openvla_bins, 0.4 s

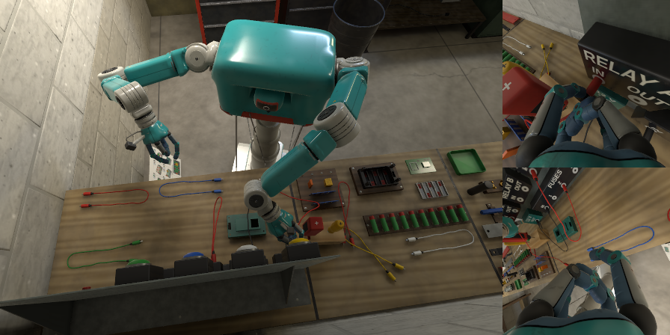R -262 -30 836, 35 79 51, -22 -46 86, 0, tips 0 22 80, 15 0 123, 0 -7 98, -15 0 123. L 140 232 802, 60 73 33, -29 59 -76, 0, tips 0 -22 80, 8 0 119, 0 8 98, -8 0 118. Base. Camera 1860, 1 -42 -91

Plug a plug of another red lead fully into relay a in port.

128 128 128 128 128 128 0 128 128 128 128 128 128 128 128 128 128 128 128 128 128 128 130 132 127 0 128 128 128 128 128 128 128 128 128 128 128 128 128 128 128
